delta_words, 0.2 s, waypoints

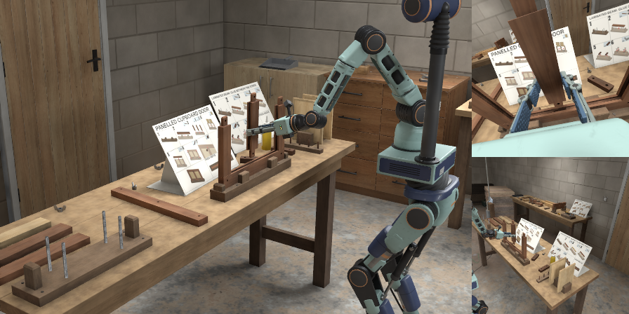R 80 680 2380, -79 30 53, 56 0 83, 49. Base. Camera 905, 0 32 95, 100 0 0

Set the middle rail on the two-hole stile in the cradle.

R right 4 down 8 away 1 tipaway 0 close 10 B500500500
